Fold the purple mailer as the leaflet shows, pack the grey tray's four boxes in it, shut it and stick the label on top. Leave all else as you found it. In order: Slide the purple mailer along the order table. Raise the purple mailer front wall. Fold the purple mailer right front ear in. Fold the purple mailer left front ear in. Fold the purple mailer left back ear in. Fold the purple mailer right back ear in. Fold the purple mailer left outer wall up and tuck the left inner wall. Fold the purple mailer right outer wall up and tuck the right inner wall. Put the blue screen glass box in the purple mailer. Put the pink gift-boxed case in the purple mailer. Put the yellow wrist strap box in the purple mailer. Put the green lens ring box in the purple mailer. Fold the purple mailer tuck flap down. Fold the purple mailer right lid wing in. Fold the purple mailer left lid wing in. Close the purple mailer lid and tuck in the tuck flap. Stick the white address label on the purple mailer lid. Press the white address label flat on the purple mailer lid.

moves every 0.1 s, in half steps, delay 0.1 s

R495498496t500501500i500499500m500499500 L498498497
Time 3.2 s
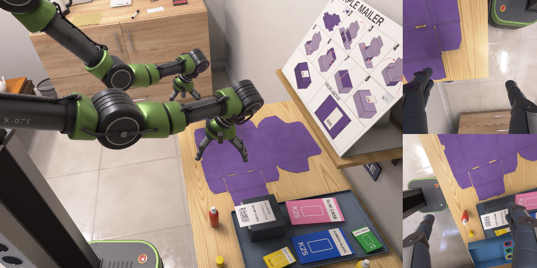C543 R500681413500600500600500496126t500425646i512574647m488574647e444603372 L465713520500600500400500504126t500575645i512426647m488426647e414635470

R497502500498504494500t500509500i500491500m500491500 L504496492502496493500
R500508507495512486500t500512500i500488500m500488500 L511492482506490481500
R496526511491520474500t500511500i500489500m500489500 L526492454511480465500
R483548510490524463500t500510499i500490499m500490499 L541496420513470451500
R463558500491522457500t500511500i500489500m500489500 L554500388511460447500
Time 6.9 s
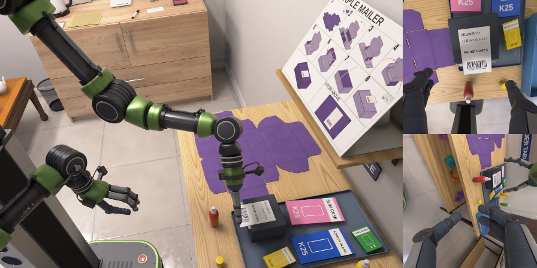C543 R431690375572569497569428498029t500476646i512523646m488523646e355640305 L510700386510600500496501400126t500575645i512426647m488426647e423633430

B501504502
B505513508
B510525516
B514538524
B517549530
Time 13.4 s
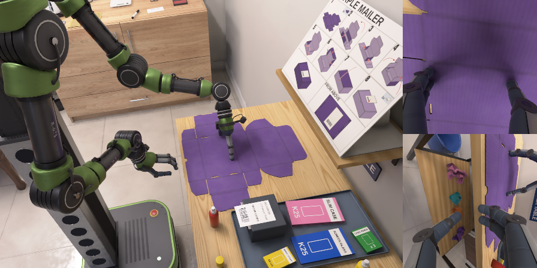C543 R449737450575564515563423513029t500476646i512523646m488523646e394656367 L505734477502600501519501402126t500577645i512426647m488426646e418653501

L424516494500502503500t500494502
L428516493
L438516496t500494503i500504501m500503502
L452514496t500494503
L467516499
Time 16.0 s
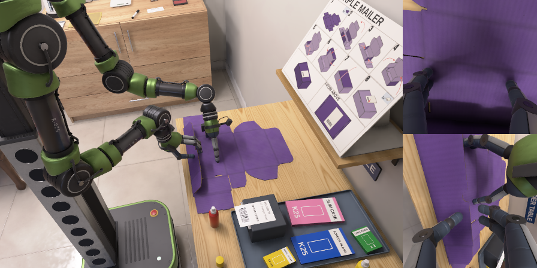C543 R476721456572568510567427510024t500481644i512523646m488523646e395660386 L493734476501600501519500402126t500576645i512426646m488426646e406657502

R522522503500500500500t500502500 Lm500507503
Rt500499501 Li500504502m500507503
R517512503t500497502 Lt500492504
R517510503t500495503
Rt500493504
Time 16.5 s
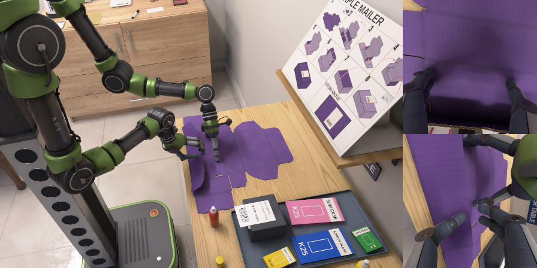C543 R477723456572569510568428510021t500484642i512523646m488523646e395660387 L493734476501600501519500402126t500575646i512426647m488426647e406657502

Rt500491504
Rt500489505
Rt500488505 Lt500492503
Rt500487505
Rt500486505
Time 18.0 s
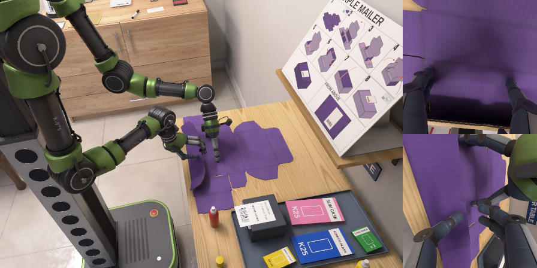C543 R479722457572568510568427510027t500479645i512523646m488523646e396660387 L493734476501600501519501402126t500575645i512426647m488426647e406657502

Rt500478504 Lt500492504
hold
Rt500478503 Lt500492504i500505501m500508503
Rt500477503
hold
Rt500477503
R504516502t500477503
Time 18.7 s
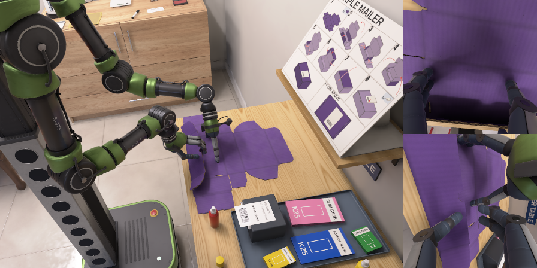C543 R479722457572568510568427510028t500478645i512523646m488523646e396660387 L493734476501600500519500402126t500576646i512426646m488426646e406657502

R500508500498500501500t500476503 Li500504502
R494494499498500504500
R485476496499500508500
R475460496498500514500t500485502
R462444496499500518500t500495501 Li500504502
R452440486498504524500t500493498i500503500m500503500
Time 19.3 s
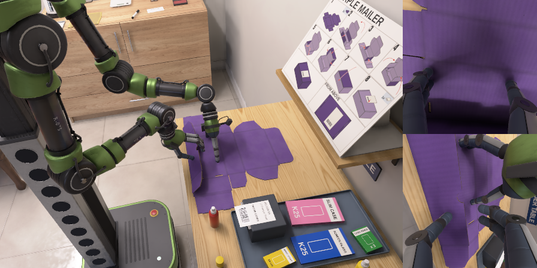C543 R475717456568573510572431511051t500455648i512523646m488523646e395660387 L493734476501600500519500402126t500575646i512426646m488426646e406658502

R452454446507516532500t500502497i500495499m500495499 Lt500491502
R460478398514532539500i500502500m500502500
R473516369520544540500t500505499
R484546363520550537500t500501499i500509501m500509501 Lm500508504
R498574370519552536500t500508500
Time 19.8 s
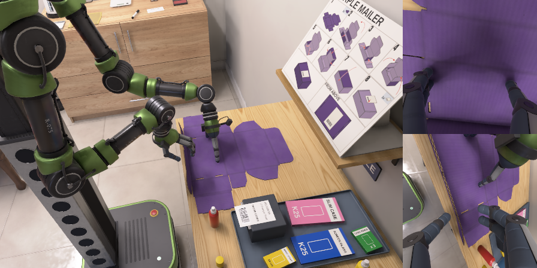C543 R467712439549587506587452491050t500457646i512524646m488524646e384658384 L493734476501600501519501402126t500575645i512426646m488426646e406658502

R511586383517552537500t500503499i500503500m500503500 L488522504t500492504
R524580408513548535500t500513498i500492498m500492498 Li500505502
R530562436509538528500t500503500i500501500m500501500
R524538465504524519500t500505500 Li500505502
R511518484502512509500t500502501
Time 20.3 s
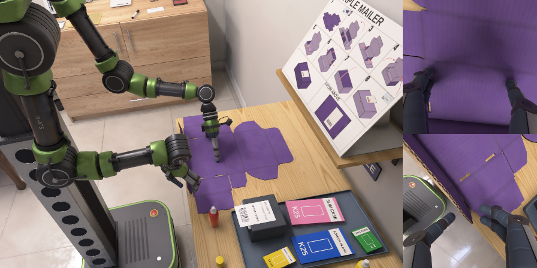C543 R470728417527596503587478456043t500466645i512526646m488526646e387660394 L493734476501600501519501402126t500575645i512426647m488426647e406657502

Lm500508502
hold
hold
R516496501
R530494500
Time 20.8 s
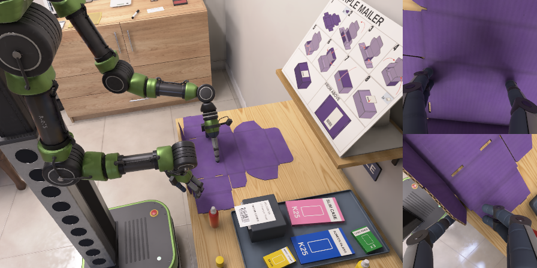C543 R470729416524597503586480453045t500468645i512530647m488530647e388660394 L493734476501600501519500402126t500575645i512426647m488426647e406657502

R542492499
R543492501502500499500 Lm500508503
R548492504512508499500
R550492510523516498500t500501500
R544492512530524497500
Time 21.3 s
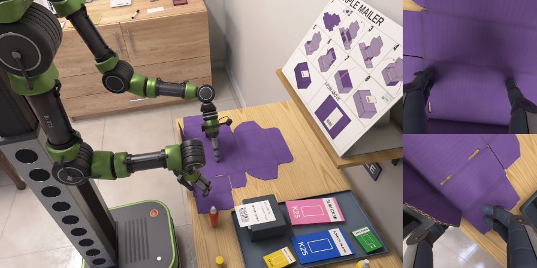C543 R479728417525597506585481450046t500467646i512530647m488530647e396661396 L493734476501600501519500402126t500575645i512426647m488426647e406658502

R532496513532526499500
R522498513533528501500t500502500
R517500517531528502500
R510502520529530506500 Lt500491504
R505502524527532510500
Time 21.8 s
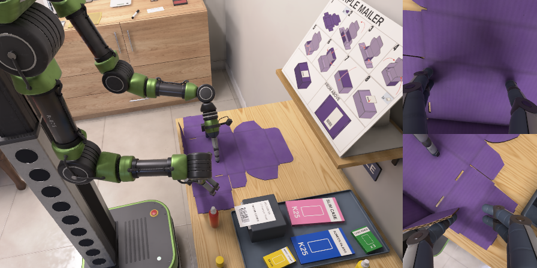C543 R486727420528593523573495432044t500469646i512530647m488530647e398661396 L493734476501600501519500402126t500575645i512426647m488426647e406658502

R502502526527534513500
R500502527527534513500 Lt500491503
R495502526522534516500
R489502528517534520500
R486500528512534523500
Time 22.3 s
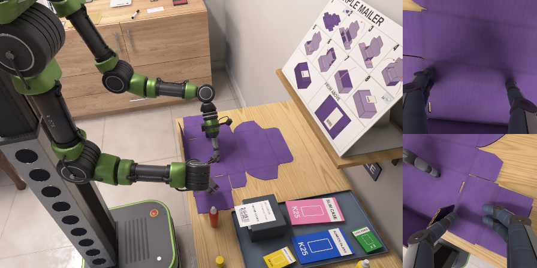C543 R485727426525591534553516417043t500469646i512530647m488530647e396661397 L493734476501600500519500402126t500575646i512426647m488426647e406658502

R483500530511534524500t500499499
R474500536505536534500
R465500540500538544500
R463500537496532545500
R469500528492524540500
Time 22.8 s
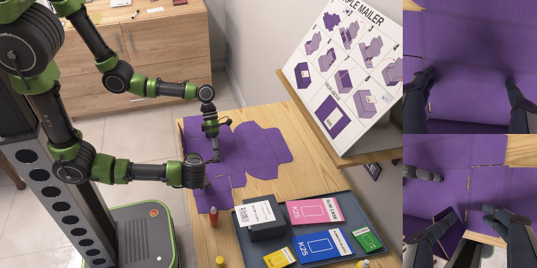C543 R480727433511594533523529407044t500469645i512530647m488530647e394661396 L493734476501600501519500402126t500575645i512426647m488426646e406658502

R473502520492518536500t500498501
R473502517492514533500 Li500505501
R469504515490510530500
R466504515489504526500
R476504511492500516500 Li500505502
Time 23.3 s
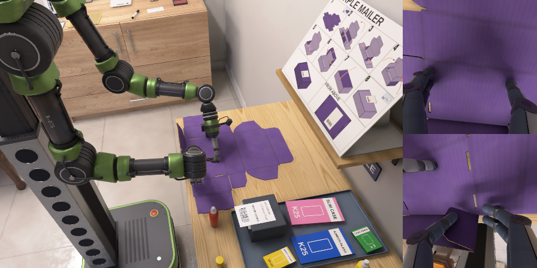C543 R473728437490596526504526404045t500468645i512530647m488530647e396661395 L493734476501600500519500402126t500575645i512426646m488426646e406658502

Lm500509503
hold
R498500501
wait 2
Rt500500501
hold
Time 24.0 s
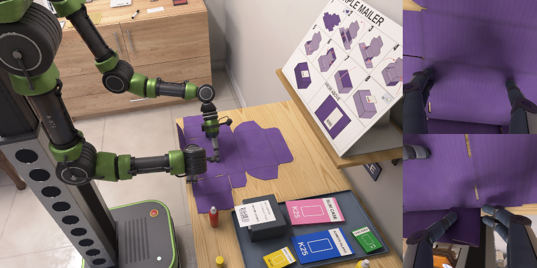C543 R470728438485596523503524403045t500468646i512530647m488530647e396661395 L493734476501600500519500402126t500575645i512426646m488426646e406657502

R498500501t500501500 Li500505503
hold
hold
R514488495501490484500
R529476489503482470500
R534470482504476465500
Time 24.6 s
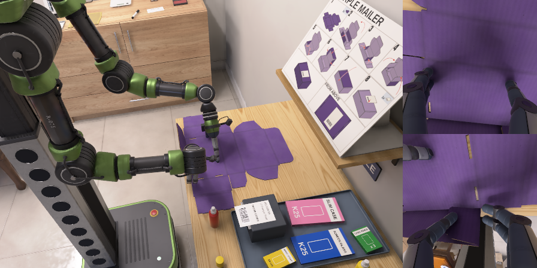C543 R472727437491597524509524403044t500469646i512530647m488530647e395661395 L493734476501600501519500402126t500575645i512426647m488426646e406658502

R531470477505476466500
R527472475505476469500
R524472475504476472500 Li500505501
R519468476504478475500
R514466475502478479500
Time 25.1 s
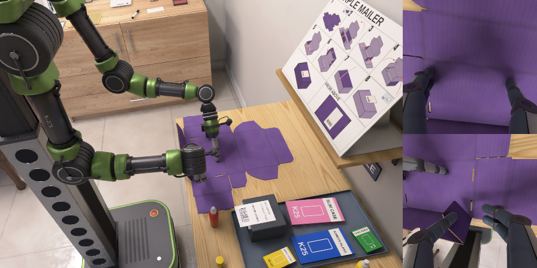C543 R479720432509596527532523408044t500469646i512530647m488530647e394661396 L493734476501600501519500402126t500575645i512426647m488426646e406658502

R511464474501478482500
R506466478499476481500t500505500i500496500m500496500
R491468502497464475500i500495500m500495500
R471472529495450469500t500505500
R458476551494438465500t500505500i500495500m500495500
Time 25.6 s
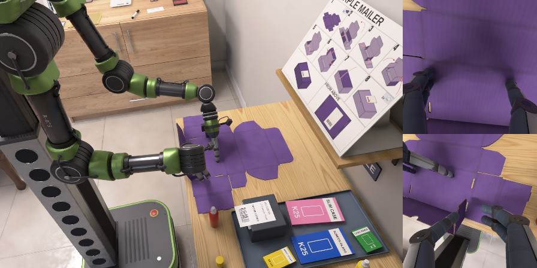C543 R479713430519593530556515418036t500473646i512526646m488526646e392660396 L493734476501600500519500402126t500575645i512426646m488426646e406658502

R454480559494434462500t500505500i500495500m500495500
R455488560494432462500t500504499i500498500m500498500
R457496559494432462500t500511496i500492498m500492498 Lm500508504
R459502560494434462500t500504499i500498500m500498500 Li500506503
R459508560494434462500t500507498i500494499m500494499
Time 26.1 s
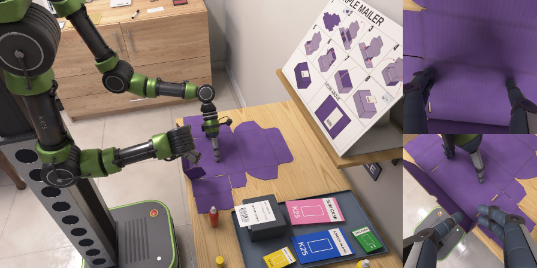C543 R469710443529588538589490456019t500483643i512519646m488519646e386659392 L493734476501600501519500402126t500575645i512426646m488426647e406657502

R461514558496434464500t500495502i500502501m500502501
R464518556494432465500
R470526550494434465500 Lm500508503
R475532543494436465500t500499500i500501500m500501500 Li500505502
R487542527497456475500t500504499i500497499m500497499 Lm500508502
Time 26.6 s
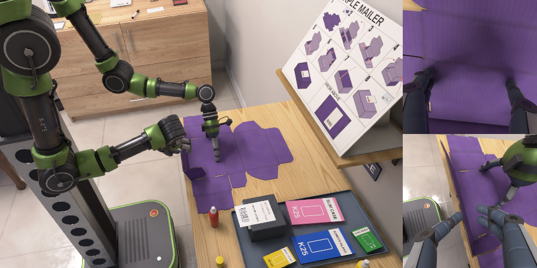C543 R462714454531581549593463504025t500479645i512521646m488521646e385659387 L493734476501600501519501402126t500575645i512426647m488426647e406657502

R501546514t500501500i500498500m500498500
R511548504499494496500t500503499i500497499m500497499
R512546503t500498501i500501501m500501501 Lm500508502
R510536503t500499501i500501501m500501501 Li500505501
R507524502i500501501m500501501
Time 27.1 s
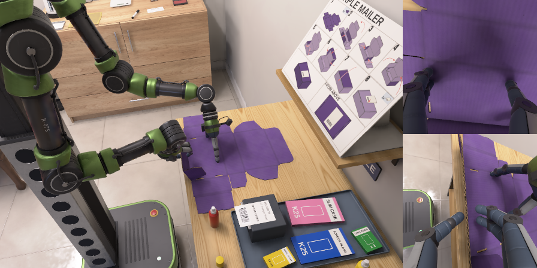C543 R463724457530580552589457513022t500480645i512519647m488519647e388659388 L493734476501600501519500402126t500575645i512426647m488426646e406658502

R504512502 Lt500491504
R503506500
hold
Li500505502
hold
Rt500505500i500495500m500495500
Lt500490503
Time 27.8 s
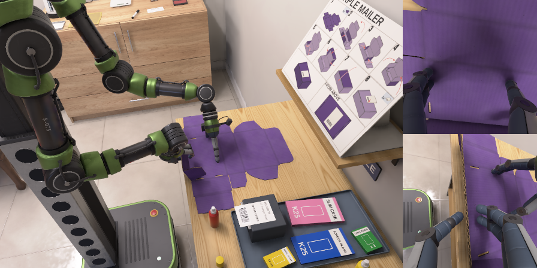C543 R463726457530580552590457513022t500480646i512519647m488519647e389659388 L493734476501600500519500402126t500575646i512426646m488426646e406658502

Rt500505500i500494500m500494500 Lm500507503
Rt500506500i500494500m500494500
Rt500505500i500494500m500494500 Li500505503
Rt500501500i500494500m500494500
Ri500494500m500494500
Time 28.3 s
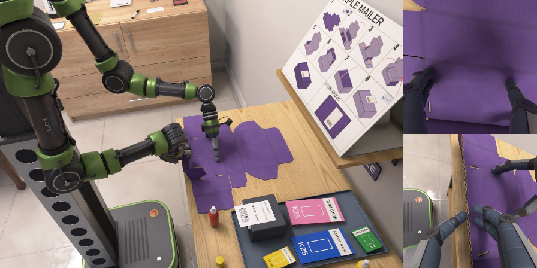C543 R463726457530580552590457513006t500487646i512511647m488511647e388659388 L493734476501600500519500402126t500575645i512426646m488426646e406657502

Ri500494500m500494500
Rt500508497i500495498m500495498 Li500506502
Rt500517492i500490494m500490494
Rt500525487i500484490m500485491 Lm500508504
Rt500525486i500481489m500483490 Lt500491504
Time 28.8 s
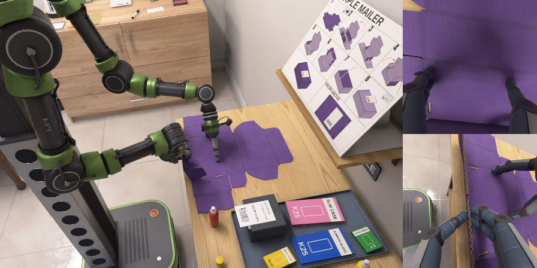C543 R463726457530580552590457513000t500490644i512506646m488505646e389659388 L493734476501600501519500402126t500575645i512426647m488426646e406658502

Rt500523487 L485520503t500491502i500507501m500509502
R500502500 L475504506500510497500t500486500i500513500m500513500
R500506500 L461482511498520491500t500487500i500512500
L437452522497532485500t500487500i500512500m500512500
L420424534496540481500t500488500i500512500m500504500
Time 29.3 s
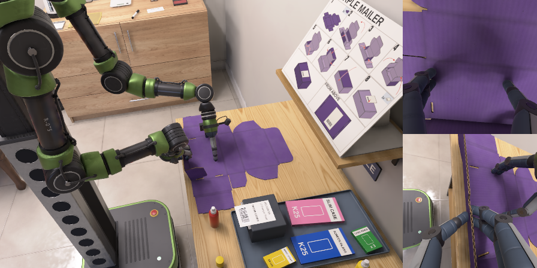C543 R464726457530580552590458513000t500492644i512506646m488504645e388660388 L489732477504600500511500401111t500564646i512437647m488436647e399659503

L406414547496544478500t500488500i500511500m500495500
L399416555497546480500t500488500i500512500m500494500
L393428561500548480500t500488500i500512500
L391444565504550482500t500488500i500512500
L393480571513552483500t500488500i500512500
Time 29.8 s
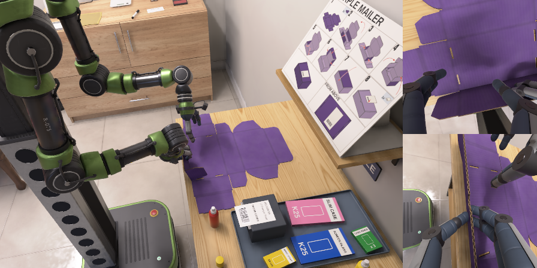C543 R463726457531580552590457513000t500492644i512506646m488505645e388659388 L469715487519598494478499402087t500547645i512453647m488433647e374661504

L404518576521554485500t500488500i500512500
L432560580529556489500t500497500i500502500m500501500
L464584579531554495500t500490498i500507499m500512501
L496582565527548503500t500497500i500503500m500503500
L513562548520540507500t500496500i500505500m500509500
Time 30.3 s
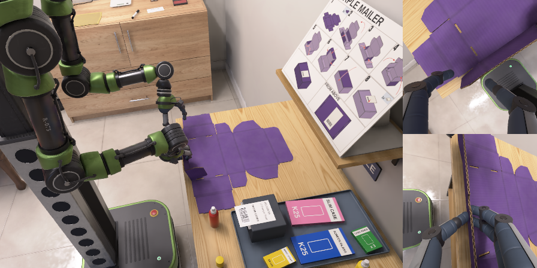C543 R463726457531580552589457513000t500492644i512506646m488505645e388659388 L454723504528596501442517420065t500533645i512465646m488438647e366660502

L515534527513524508500i500503500m500510499
L507514512
Lm500511499
Li500501500m500512500
Lm500513500
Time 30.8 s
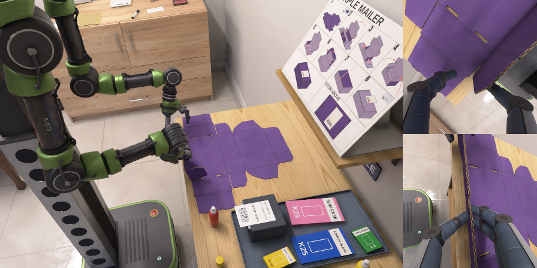C543 R464726457531580552590457513000t500492644i512506646m488505645e388659388 L456730509524597504431520430055t500532645i512469646m488451646e371660503

Lm500513500
Lm500512500
L502502499t500492499i500507499m500505500
Lt500482495i500514497m500509498
Lt500499500i500501500m500501500
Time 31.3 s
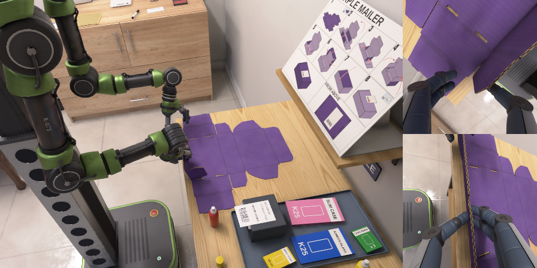C543 R464726457531580552589457513000t500492644i512506646m488505645e388659388 L456730509524597504431520430042t500528645i512472646m488466646e371661503

Lt500507501i500495501m500502500
Rt500521489i500480489 Lm500500501
hold
hold
L511496504
